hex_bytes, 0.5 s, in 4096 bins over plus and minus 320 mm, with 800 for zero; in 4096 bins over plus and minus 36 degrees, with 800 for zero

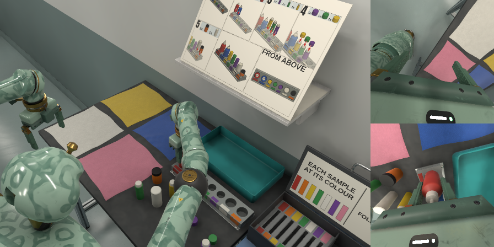R -2 885 822, -1 100 0, 74 1 68, 41. L -461 740 787, 1 100 -1, 47 0 88, 110. Base. Camera 962, 0 66 75, 100 0 0

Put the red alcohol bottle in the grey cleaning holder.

7FA7FF853800800800AB1800800800800800800000800800800
